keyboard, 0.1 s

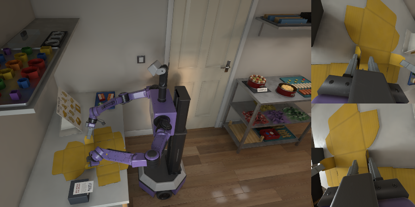R -489 1167 1078, -23 83 -50, -27 44 86, 33. L -414 1164 836, -48 83 28, -26 -45 85, 34. Base. Camera 2019, 2 60 80, 100 -4 0

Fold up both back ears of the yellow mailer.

R> d4 f4 s10 i2 x1 L> a4 f4 w11 k2 x1
